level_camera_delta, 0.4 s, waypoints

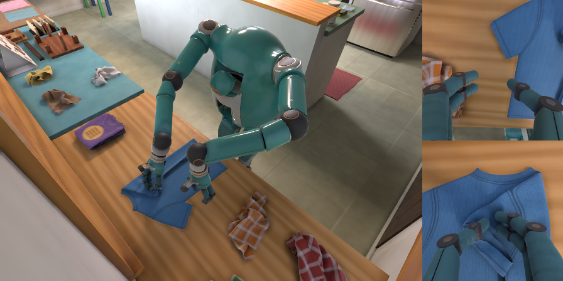R -269 952 586, -31 89 -33, -71 2 71, 8, tips 0 -13 145, 12 12 146, -12 12 147. L -43 840 487, 0 100 0, -69 0 73, 45, tips 0 32 145, 12 -30 146, -12 -30 146. Base. Camera 1761, 0 74 67, 100 0 0

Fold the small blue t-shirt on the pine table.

R566501474496499496499t500500500i500501500m500501500 L490508473499500500501t500500500i500500500m500500500 B500500500
